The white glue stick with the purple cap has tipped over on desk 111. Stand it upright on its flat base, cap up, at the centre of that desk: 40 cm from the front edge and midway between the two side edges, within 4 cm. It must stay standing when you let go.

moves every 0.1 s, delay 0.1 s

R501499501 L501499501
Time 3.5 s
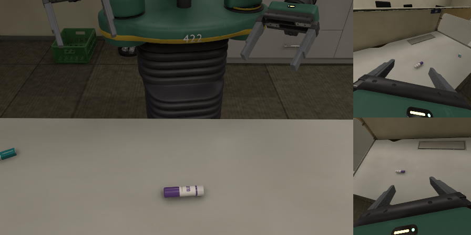C537 R451580425527578443408504462110e400524534 L553588414451555432424512564110e566490505

R505502496500497500500e493504490
R511506488499492499500e484512476
R518513478498487499500e479515461
R524519471498484498500
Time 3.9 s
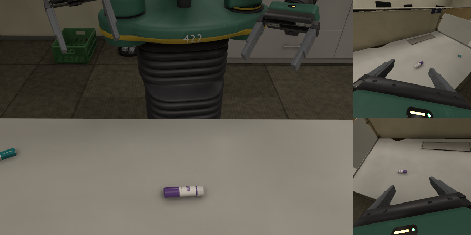C537 R454583421532577445411505454110e397526529 L553588414451555432424512564110e566490505

R527524467498482498500
R529527466497481498490
R530530466497481498500
R529532467497482498483
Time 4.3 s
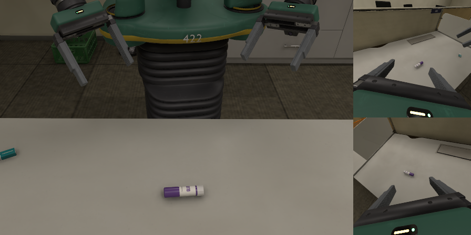C537 R466594407549574454427506432101e389535505 L553588414451555432424512564110e566490505

R529534469497482499500
R529535470497482499490
R529536472497481498500
R528537474497481498491
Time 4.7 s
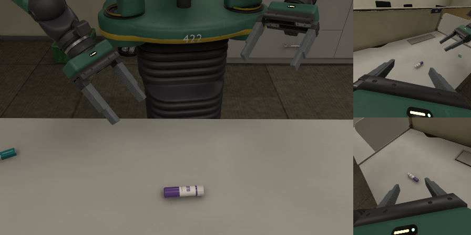C537 R478609393562572468449505414081e389552480 L553588414451555432424512564110e566490505

R527538476497482498500
R527538478497482498490
R526538482497481498500
R525537486497481499500
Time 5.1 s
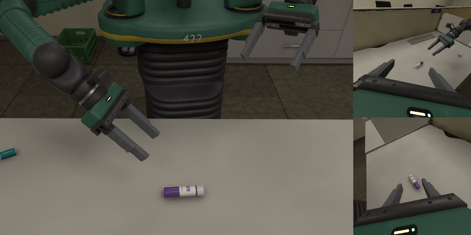C537 R489626383571569485475504403062e398572462 L553588414451555432424512564110e566490505

R522533491497483499500
R519528495498485498500
R514522498498488499500
R511515501498491500500
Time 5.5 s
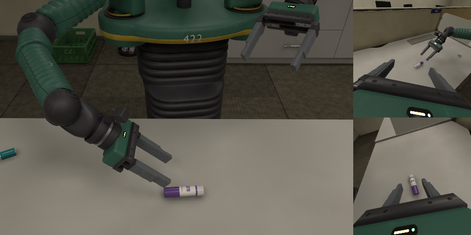C537 R498641379575566501500502400062e413584449 L553588414451555432424512564110e566490505

R506508502499494500500
hold
R501499501
hold
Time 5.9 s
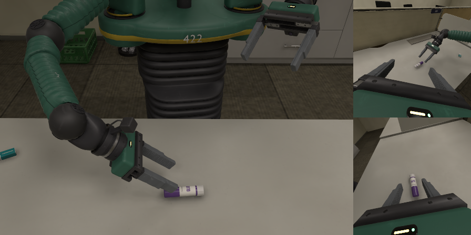C537 R500644379575566506508501400062e418587446 L553588414451555432424512564110e566490505

hold
hold
hold
R500497501
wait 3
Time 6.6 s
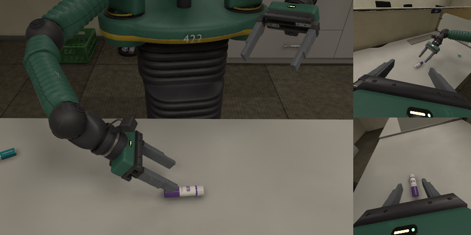C537 R500644379575566506508500400062e418587446 L553588414451555432424512564110e566490505

R505507502499500500500
R511517502
R514522502
R513521501
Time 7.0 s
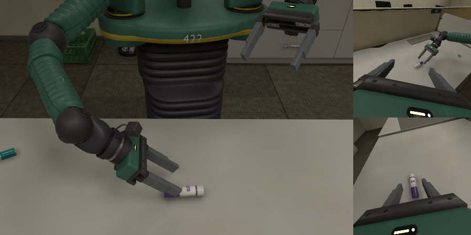C537 R503649379575566506508500400062e419589446 L553588414451555432424512564110e566490505

R511517502
R508513502
R506509501
R504505501
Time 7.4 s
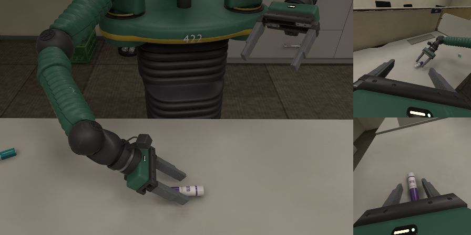C537 R507656380575566506508500400062e423593445 L553588414451555432424512564110e566490505

R502502501
hold
hold
R500498501500500500460
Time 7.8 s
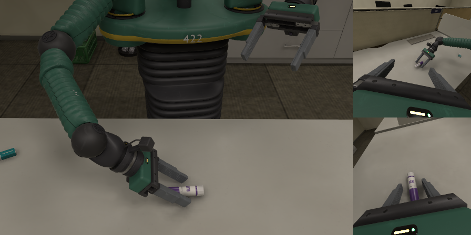C537 R508658380575566506508500400062e425594445 L553588414451555432424512564110e566490505

R500498501500500500460
R500498501500500500460
R500498501500500500460
R500499501500500500472
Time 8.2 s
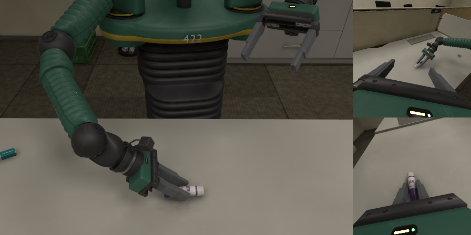C537 R508658380575566506508500400024e424594445 L553588414451555432424512564110e566490505

hold
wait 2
R500489501497499500500
R499480500493498500500
R498475499488497500500
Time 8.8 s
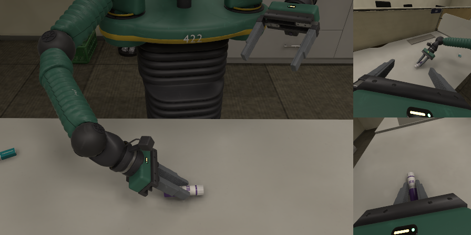C537 R508656380575566505508498400023e424594445 L553588414451555432424512564110e566490505

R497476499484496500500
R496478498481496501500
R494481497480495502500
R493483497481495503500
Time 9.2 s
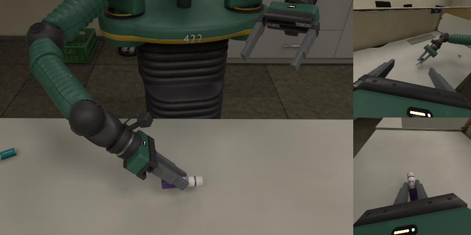C537 R506646378574567492514473405023e414589450 L553588414451555432424512564110e566490505

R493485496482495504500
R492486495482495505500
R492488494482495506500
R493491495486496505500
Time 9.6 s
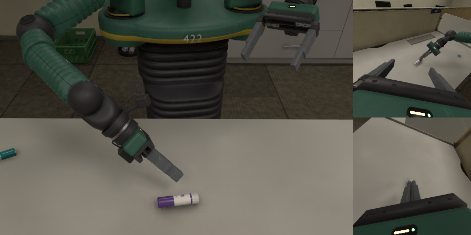C537 R503641376571568480522452415000e409586453 L553588414451555432424512564110e566490505

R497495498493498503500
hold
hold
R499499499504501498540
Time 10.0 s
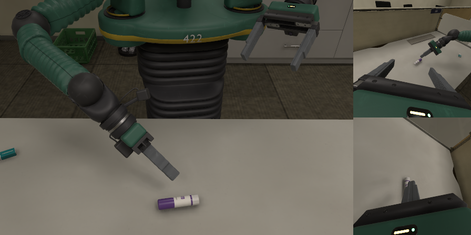C537 R501639375568569474528443423000e407584454 L553588414451555432424512564110e566490505

R497499498509501496540
R495500496514502495540
R494502494517502495540
R493502493518502496532
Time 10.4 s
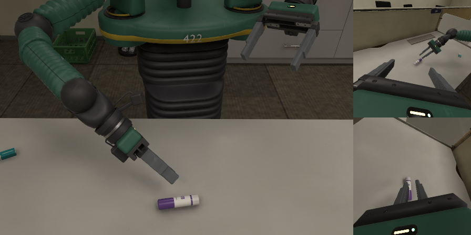C537 R500640374571568481524452416030e410586452 L553588414451555432424512564110e566490505

R494503495518502497500
R496503496518503498500
R497504497518503498500
R499504499517502499500
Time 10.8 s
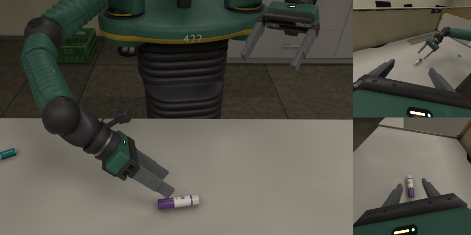C537 R497642371574567497519475405062e418586446 L553588414451555432424512564110e566490505

R500504500515501500500
R502503501511501501500
R502502502508501501500
R501500502504501501500
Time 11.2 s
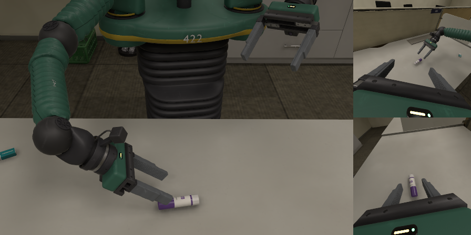C537 R497644370575565510517496401062e430586439 L553588414451555432424512564110e566490505

hold
hold
hold
R505508502
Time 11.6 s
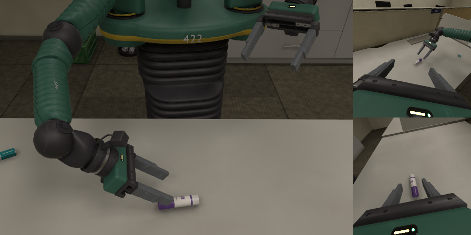C537 R497644371575565512516500401062e432585438 L553588414451555432424512564110e566490505

R510517503
R513521503500499500500
R512520503
R511517503
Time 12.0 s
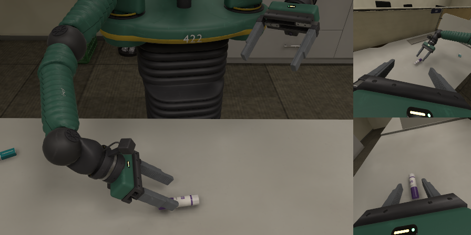C537 R500650371575565512516500401062e435588438 L553588414451555432424512564110e566490505

R508513502
R506509502
R504505502
R502502501
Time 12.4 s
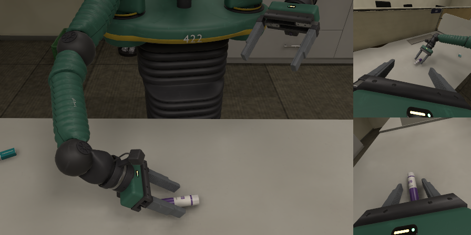C537 R504657372575565513517500401062e440591437 L553588414451555432424512564110e566490505

hold
hold
R500498501500500500460
R500498501500500500460
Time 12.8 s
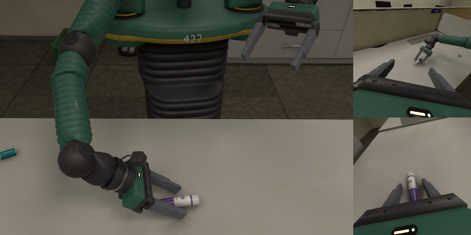C537 R505658372575565513517500401060e440592437 L553588414451555432424512564110e566490505

R500498502500500500460
R500498502499500500461
R500498501
hold
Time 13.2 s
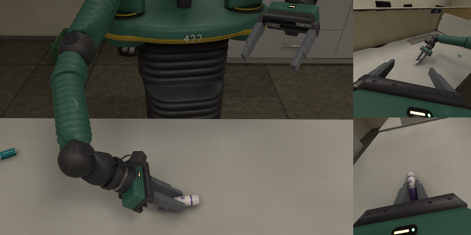C537 R505658372575565512517500401023e440592438 L553588414451555432424512564110e566490505

hold
hold
R500489501498499500500
R499480501494499500500
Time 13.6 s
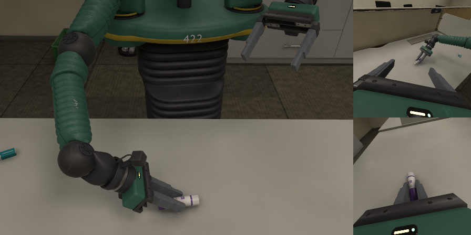C537 R505658372575565512517500401023e440592438 L553588414451555432424512564110e566490505

R498475501488498500500
R497476501483497499500
R496478499481496499500
R495480499481496500500
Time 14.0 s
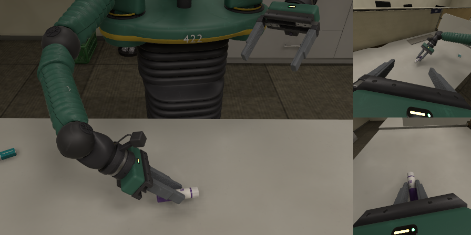C537 R504650371574567504520484403023e427589441 L553588414451555432424512564110e566490505

R494483498481496502500
R494485498481496503500
R493486497482495504500
R492487497482495505500
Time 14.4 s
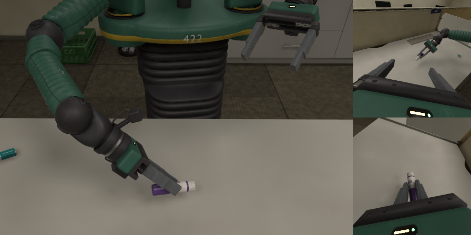C537 R501643370572568489526458413023e417587447 L553588414451555432424512564110e566490505

R492489496482495505500
R492490496482496506500
R491492495483496508500
R490493496483495509500
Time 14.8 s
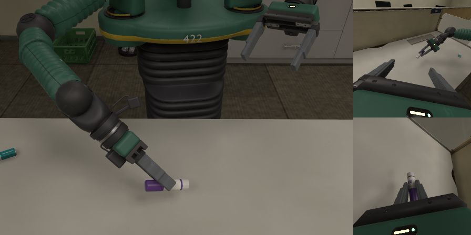C537 R498639368568569475536439429023e410585451 L553588414451555432424512564110e566490505

R490494496484495509500
R489494495484495510500
R489496495485495511500
R489497494485495512500
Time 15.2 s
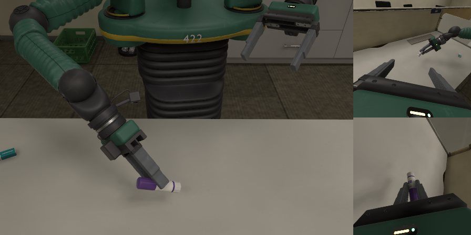C537 R493637366561570463550430448023e406581454 L553588414451555432424512564110e566490505

R490498494486495513500
R489499495486495514500
R489500495487495514500
R489500495488495514500
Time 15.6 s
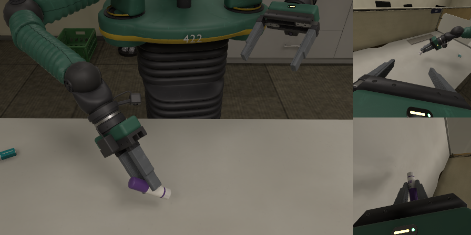C537 R489636363550572452566432468023e404575455 L553588414451555432424512564110e566490505

R490501495489495515500
R490502495490494516500
R491503496491494517500e505495495
R491504496491494517500e505496494 Le500500499
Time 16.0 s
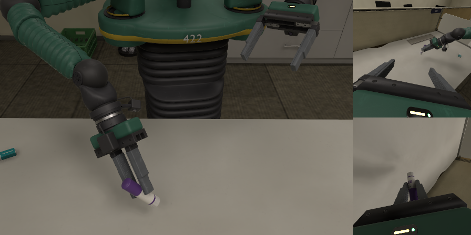C537 R484638360539573444582445484023e405570454 L553588414451555432424512564110e566490505

R491505496492495517500e508494492
R492506497493494517500e509494491
R493507497494494518500e511493490
R494508498495494518500e513493488
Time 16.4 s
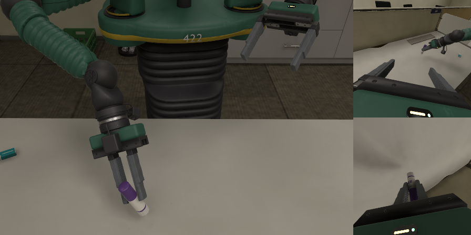C537 R480641359525574438594466498023e407568451 L553588414451555432424512564110e566490505

R495509498497494519500e514494487
R496510499497494518500e516496487
R497510500498495514500e513498490
R498509501499497509500
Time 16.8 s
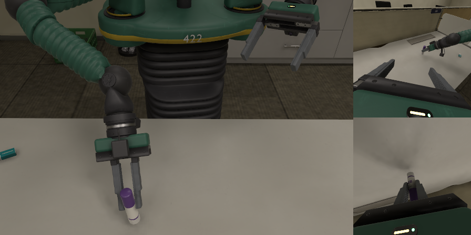C537 R478645357511576436599492508023e413565446 L553588414451555432424512564110e566490505

R500504501
R500500501
hold
hold
R500499501
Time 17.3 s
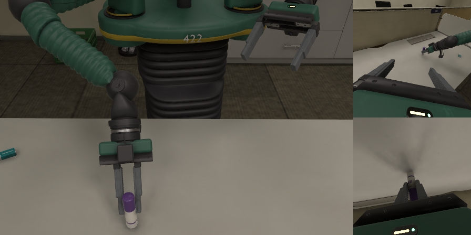C537 R477648357507576435599500511023e415566445 L553588414451555432424512564110e566490505

R500501501
R500503501
R501503501
R501502501
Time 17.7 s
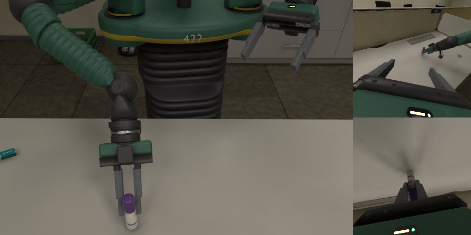C537 R477649357507576435599500511023e415566445 L553588414451555432424512564110e566490505

R500502501
R500501501
R500498501
hold
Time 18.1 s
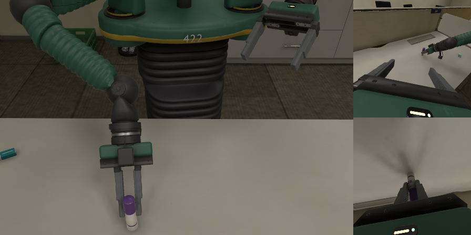C537 R477650357507576435599500511023e415567445 L553588414451555432424512564110e566490505

hold
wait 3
R501498501500500500521
hold
hold
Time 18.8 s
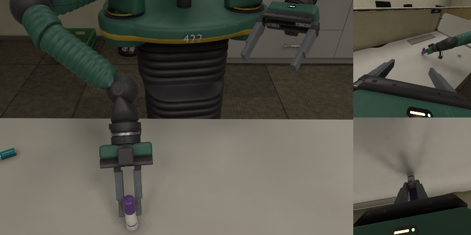C537 R477650357507576435599500511027e415567445 L553588414451555432424512564110e566490505

hold
R500499501500500500540
R500494504500500500540
R499487508500500500540
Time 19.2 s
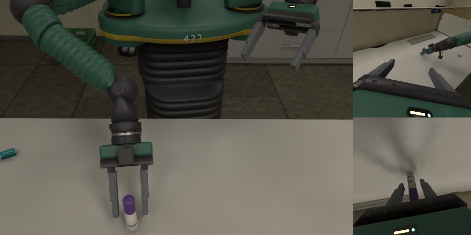C537 R477650357507576435599500511058e415567445 L553588414451555432424512564110e566490505

R498475515500500500537
R498464522e489476510
R498458525e486474514
R497458525
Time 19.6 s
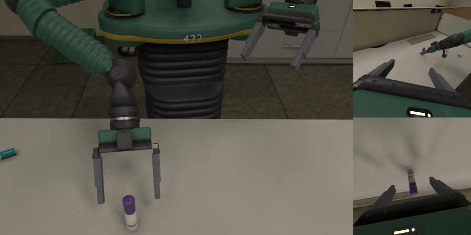C537 R477641363507576435599500511110e412560448 L553588414451555432424512564110e566490505

R498464522
R499472517
R499483511
R500492505
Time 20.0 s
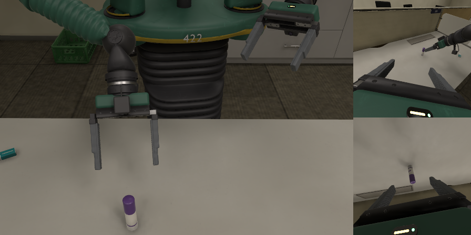C537 R476626372507576435599500511110e407549454 L553588414451555432424512564110e566490505

hold
hold
hold
hold
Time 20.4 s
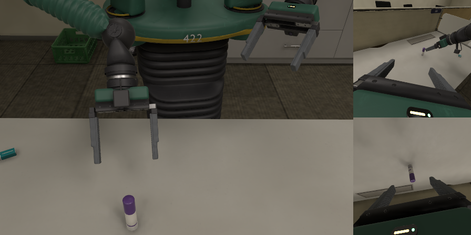C537 R476625373507576436599500511110e407547454 L553588414451555432424512564110e566490505

hold
hold
hold
hold
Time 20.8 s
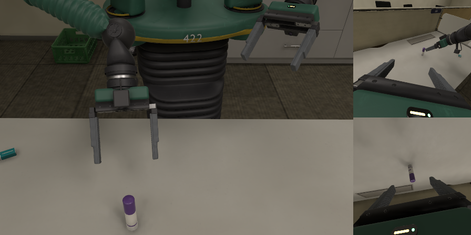C537 R476625373507576436599500511110e407547454 L553588414451555432424512564110e566490505

hold
hold
hold
hold
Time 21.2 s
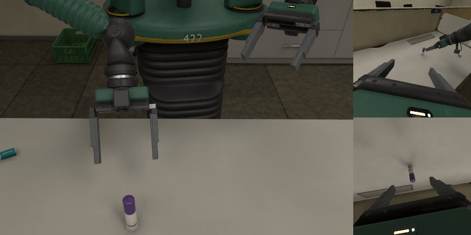C537 R476625373507576436599500511110e407547454 L553588414451555432424512564110e566490505

done
